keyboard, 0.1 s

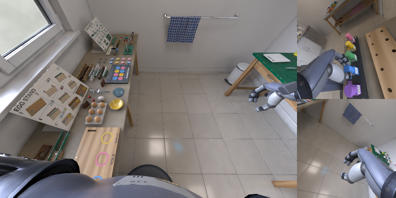R 436 361 251, 0 100 0, 16 0 99, 29, tips 15 25 124, 23 69 125, 6 69 125, -10 40 66, -22 39 59. L -265 653 -252, -1 100 -1, -34 1 94, 19, tips 15 -29 124, 24 -63 125, 6 -65 125, -10 -43 56, -22 -42 51. Base. Head 9 53. Camera 1523, 0 79 61, 100 0 0

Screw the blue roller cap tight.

R> x1 L> q2 z3 thumb 0 2 0 index 0 -2 0 middle 0 -2 0
